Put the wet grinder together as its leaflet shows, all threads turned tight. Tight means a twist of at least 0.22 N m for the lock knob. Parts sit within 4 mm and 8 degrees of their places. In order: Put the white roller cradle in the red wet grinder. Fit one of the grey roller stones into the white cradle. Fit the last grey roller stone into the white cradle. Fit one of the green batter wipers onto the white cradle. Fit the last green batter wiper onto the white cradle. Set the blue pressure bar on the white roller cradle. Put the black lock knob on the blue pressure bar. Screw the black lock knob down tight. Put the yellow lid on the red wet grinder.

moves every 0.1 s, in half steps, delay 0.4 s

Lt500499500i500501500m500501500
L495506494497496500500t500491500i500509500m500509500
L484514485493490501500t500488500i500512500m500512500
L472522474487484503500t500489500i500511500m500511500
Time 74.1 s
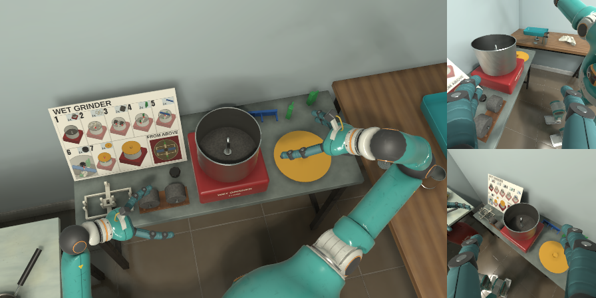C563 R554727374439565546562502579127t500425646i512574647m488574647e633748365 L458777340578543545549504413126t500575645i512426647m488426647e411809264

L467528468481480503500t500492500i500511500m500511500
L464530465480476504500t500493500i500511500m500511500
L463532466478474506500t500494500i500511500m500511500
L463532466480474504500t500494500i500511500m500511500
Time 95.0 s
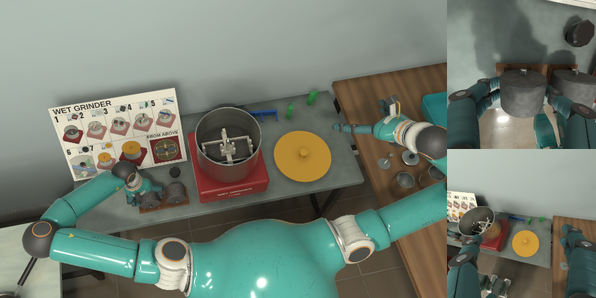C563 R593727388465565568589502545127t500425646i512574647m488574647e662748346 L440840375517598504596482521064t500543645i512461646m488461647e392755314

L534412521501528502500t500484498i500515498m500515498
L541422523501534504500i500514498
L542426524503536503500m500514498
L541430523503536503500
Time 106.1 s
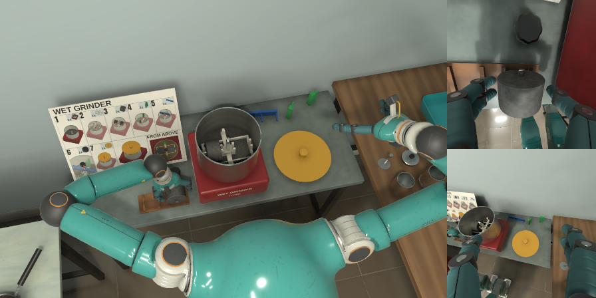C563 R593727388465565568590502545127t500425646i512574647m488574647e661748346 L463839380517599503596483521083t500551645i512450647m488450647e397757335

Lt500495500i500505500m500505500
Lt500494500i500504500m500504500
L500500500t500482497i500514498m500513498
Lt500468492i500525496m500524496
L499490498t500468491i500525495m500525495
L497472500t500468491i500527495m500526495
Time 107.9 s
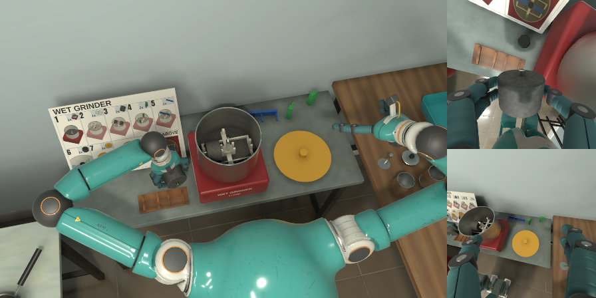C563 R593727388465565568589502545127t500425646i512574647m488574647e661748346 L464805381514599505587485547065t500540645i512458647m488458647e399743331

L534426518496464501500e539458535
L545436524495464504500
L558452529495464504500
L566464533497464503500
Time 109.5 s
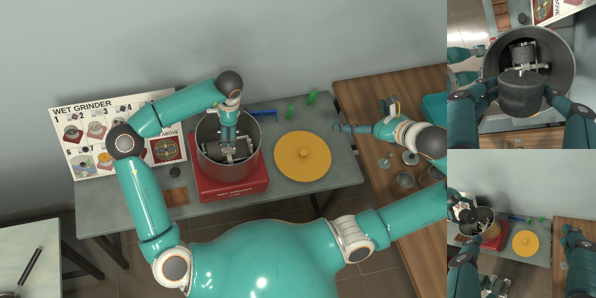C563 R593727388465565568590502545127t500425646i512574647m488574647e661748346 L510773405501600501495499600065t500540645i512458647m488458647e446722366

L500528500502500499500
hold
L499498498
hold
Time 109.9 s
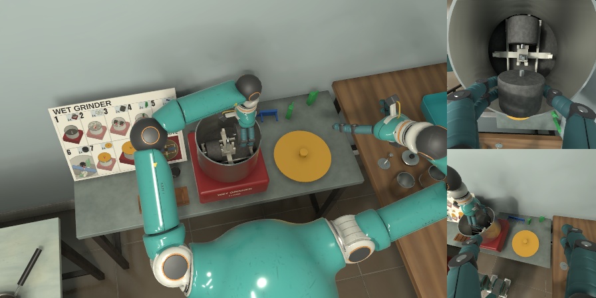C563 R593727388465565568590502545127t500425646i512574647m488574647e661748346 L521787410499600499480500598065t500540645i512458647m488458647e456728373

hold
hold
hold
L500510500500498497500
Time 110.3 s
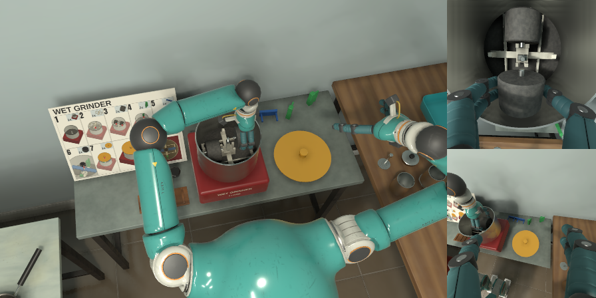C563 R593727388465565568589502545127t500425646i512574647m488574647e661748346 L521791410500600500480500598065t500540645i512458647m488458647e456730373

L501522502502496496500
L500524503500496497500
L500518500
L502520499
L502522499
L500526500
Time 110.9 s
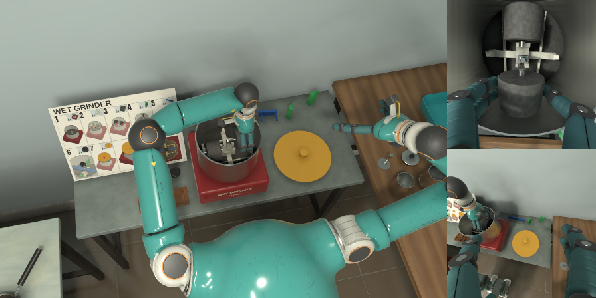C563 R593727388465565568589502545127t500425646i512574647m488574647e661748346 L521794410501600501478500598065t500540645i512458647m488458647e455731374

L499528498
L499524498e500506503
L500520500e501504502
L502516499e503506503
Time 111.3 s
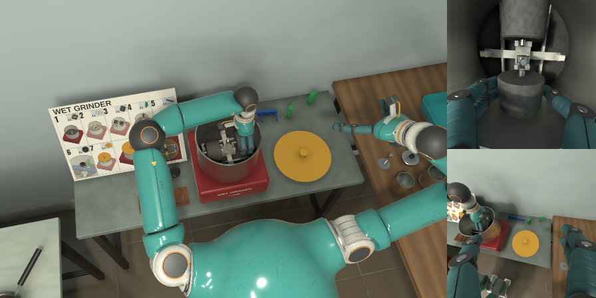C563 R593727388465565568589502545127t500425646i512574647m488574647e661748346 L521799410502600500478500598065t500540645i512458647m488458647e454733375

L502514499e500508503
L500506500e501502502
Le500500500
hold
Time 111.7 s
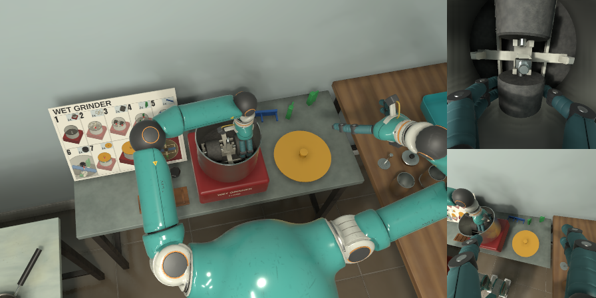C563 R593727388465565568589502545127t500425646i512574647m488574647e661748346 L521805411502600500478500597065t500540645i512458647m488458647e454735376

hold
hold
L500502500t500491499i500508499m500507499
Lt500501500i500501500m500501500
Lt500502500i500499500m500499500
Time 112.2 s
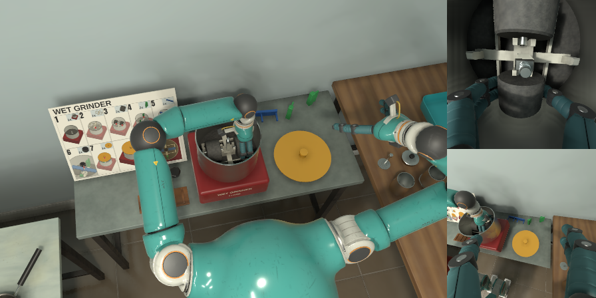C563 R593727388465565568589502545127t500425646i512574647m488574647e661748346 L521807410502600500478500598065t500540645i512458647m488458647e454736376

Lt500502500i500497500m500497500
Lt500503500i500496500m500496500
Lt500507500i500493500m500493500
Li500496500m500496500
Li500498500m500498500
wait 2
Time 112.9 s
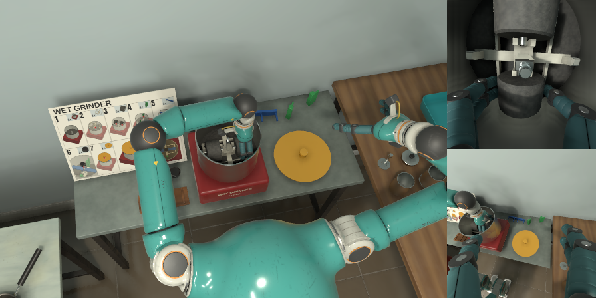C563 R593727388465565568589502545127t500425646i512574647m488574647e661748346 L521807410502600500478500598071t500543645i512455647m488455647e454736376

L500490500
L500470500
L497444500
L496422501
L483410499503500500500
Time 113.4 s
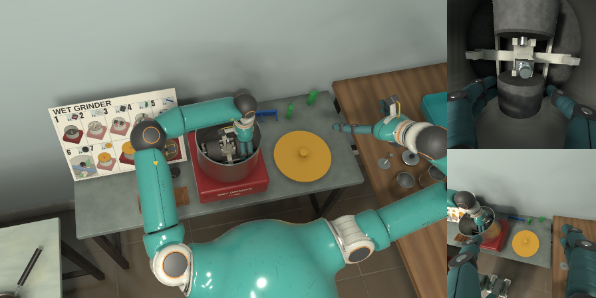C563 R593727388465565568589502545127t500425646i512574647m488574647e661748346 L521807410502600500478500598081t500550645i512451647m488451647e454736376

L461408494508502501500
L434420491517502501500
L414436490524502500500e418460442
L402454488527502500500e404470432
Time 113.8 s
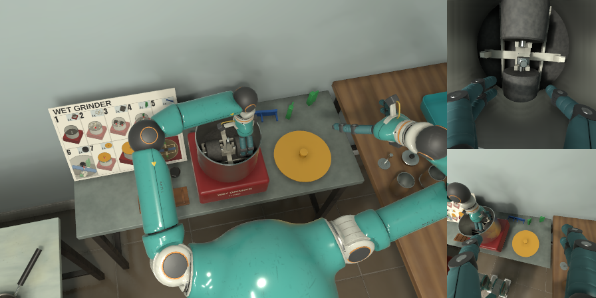C563 R593727388465565568589502545127t500425646i512574647m488574647e661748346 L520797410502600500478500598081t500550645i512451647m488451647e454732374

L397466486528504499500
L395474486530504501500
L393484487531504499500
L392492485533504501500
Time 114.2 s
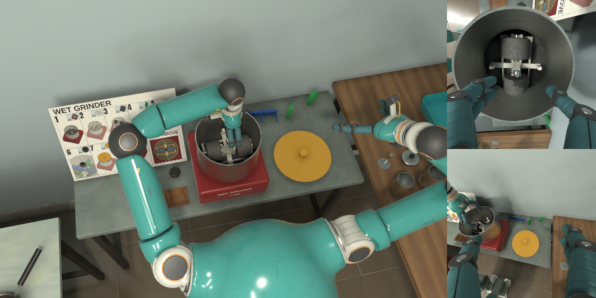C563 R593727388465565568589502545127t500425646i512574647m488574647e661748346 L508779409502599512479488597081t500550645i512451647m488451647e442723365

L392502485533502501500
L390510487533502501500e414544392
L392518485531504499500e426552384
L393526484531504499500e435564379
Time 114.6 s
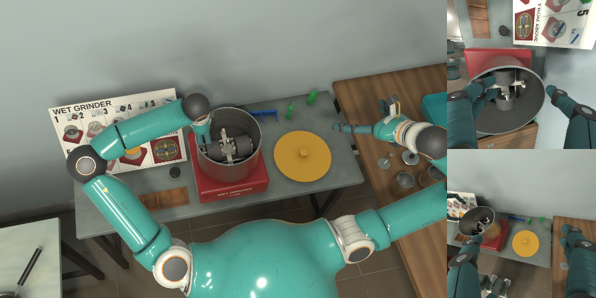C563 R593727388465565568589502545127t500425646i512574647m488574647e661748346 L485773407503594534482467592081t500550645i512451647m488451647e419723348

L395532486530502501500e448566376
L400532489528502502500e467558380
L409532489524502500500e482552388
L424526489520502499500
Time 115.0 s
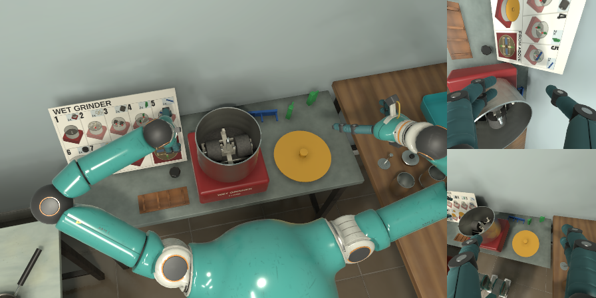C563 R593727388465565568589502545127t500425646i512574647m488574647e661748346 L462775404504583556484445582081t500550645i512451647m488451647e401733325

L442520492513502499500
L468510496508500501500
L486506499
hold
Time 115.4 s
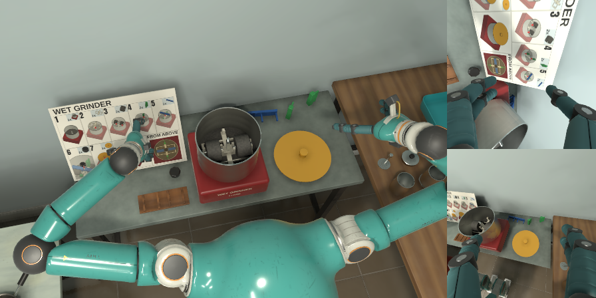C563 R593727388465565568589502545127t500425646i512574647m488574647e661748346 L441781402506569572485429569081t500550645i512451647m488451647e393746300

hold
hold
hold
R497500500
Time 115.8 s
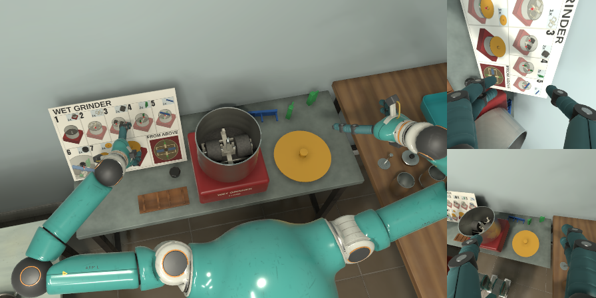C563 R593727388465565568589502545127t500425646i512574647m488574647e661748346 L432784401506564577486425564081t500550645i512451647m488451647e393749291

R496500501500498500500
R493502501500498497500
R490502501500496497500
R487502501500496497500
R486502502500496497500
R484502503499496496500
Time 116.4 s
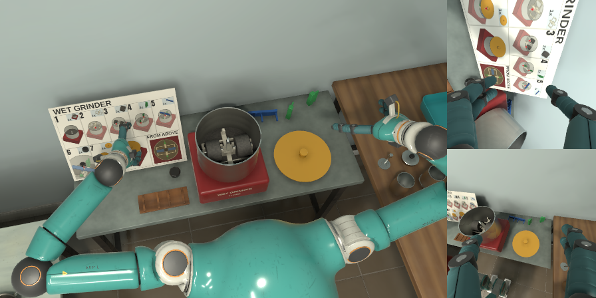C563 R593727388465565567589502545127t500425646i512574647m488574647e661748346 L432784401506564577486425564081t500550645i512451647m488451647e393749291

R483502502499496496500e492490512
R483502502500494494500e492490512
R482500500502494496500e492488507
R480502501500496494500e493484504
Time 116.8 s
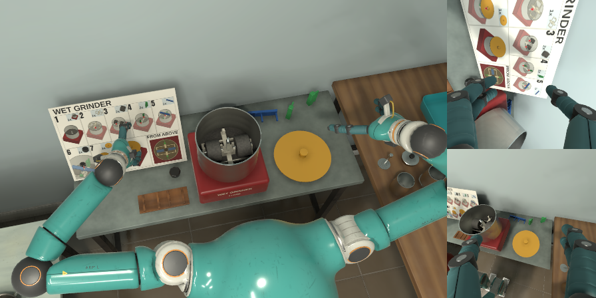C563 R590728388465566567588499548127t500425646i512574647m488574647e661746346 L432784401506564577486425564081t500550645i512451647m488451647e393749291

R482504500500496494500
R483500499502496493500
R484500500502496493500
R486500502502498493500
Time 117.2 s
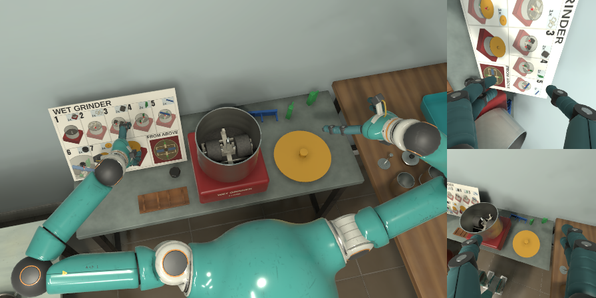C563 R586728388465567565586496551127t500425646i512574647m488574647e659744348 L432784401506564577486425564081t500550645i512451647m488451647e393749291

R490500501500498494500
R492500499500500494500e497482487
R494498500e499482480
R497496500502502496500e500482476
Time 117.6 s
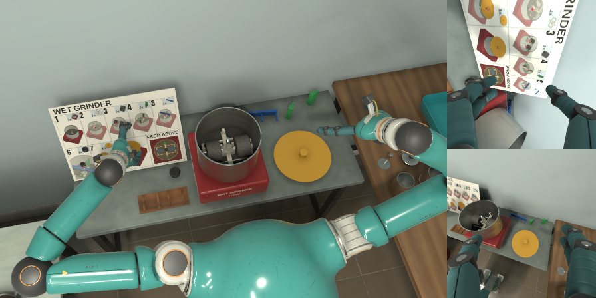C563 R583728388466568565584491553127t500425646i512574647m488574647e658740348 L432784401506564577486425564081t500550645i512451647m488451647e393749291

R502496499502502496500e500482473
R504496499502504499500e503488473
R508496501500504500500e503492476
R511498501500504500500e503496476
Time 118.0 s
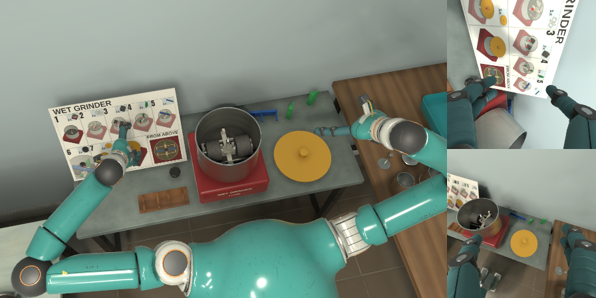C563 R581728389469569565584488553127t500425646i512574647m488574647e657737347 L432784401506564577486425564081t500550645i512451647m488451647e393749291

R511496501501504502500e504498478
R513496499500504503500e506500476
R514496498500504503500e506502476
R516498500500504506500e507508478
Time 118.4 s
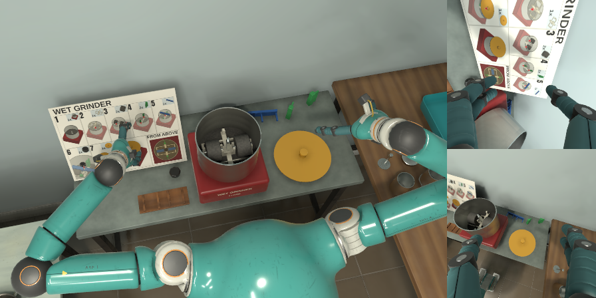C563 R583728388471569567585487551127t500425646i512574647m488574647e657735342 L432784401506564577486425564081t500550645i512451647m488451647e393749291

R516500500500504506500e509510479
R517500498500504506500e509510479
R517500498500504506500
R514500498499502508500
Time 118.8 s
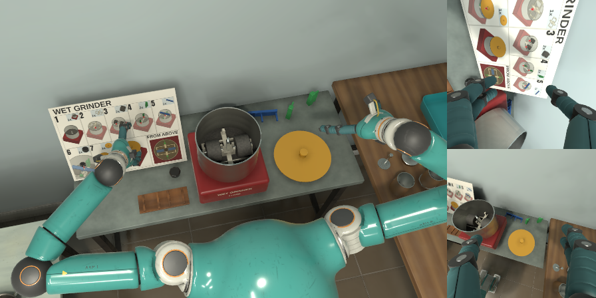C563 R586727388472568568587489548127t500425646i512574647m488574647e658735337 L432784401506564577486425564081t500550645i512451647m488451647e393749291

R513500499498502507500e508514488
R513500499500502506500e505512490
R510502499500502506500e506514492
R510502499500500506500e505512490
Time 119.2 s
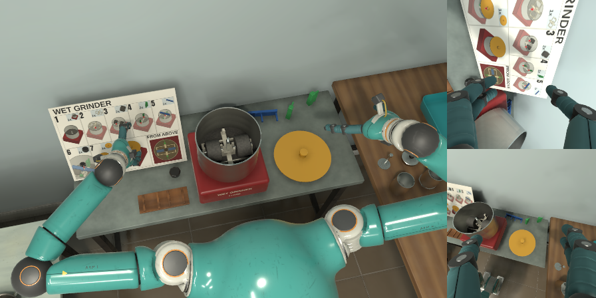C563 R589727388470567568589493545127t500425646i512574647m488574647e660737333 L432784401506564577486425564081t500550645i512451647m488451647e393749291

R510502499500500506500e503510495
R507502499498500504500
R504502499
R503500500500500503500 L500500500
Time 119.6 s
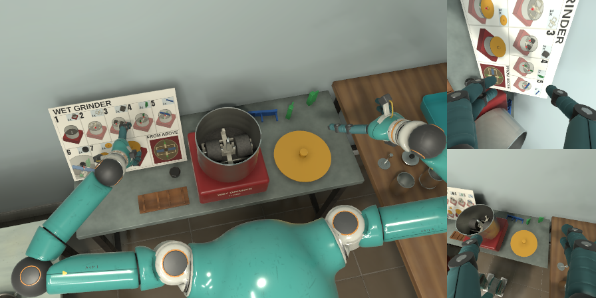C563 R592727388467565568590498545127t500425646i512574647m488574647e661740330 L432784401506564577486425564081t500550645i512451647m488451647e393749291

hold
hold
R498516513499506498500t500501500i500499500m500499500
R494532529499512498500t500510500i500490500m500490500
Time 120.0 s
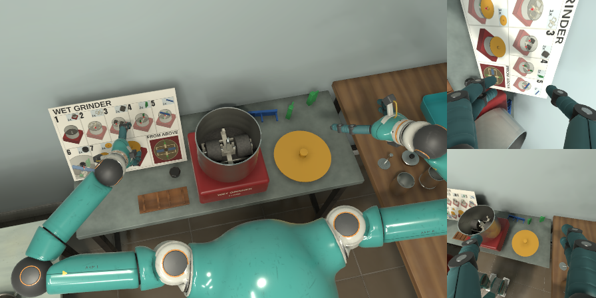C563 R593727388465565568589501545127t500425646i512574647m488574647e662742328 L432784401506564577486425564081t500550645i512451647m488451647e393749291

R490550546500520500500t500512500i500488500m500488500e498496507
R488562556500526500500t500511499i500489499m500489499
R484572564500532500500t500508499i500490499m500490499
R483576568499536498500t500506500i500489500m500489500
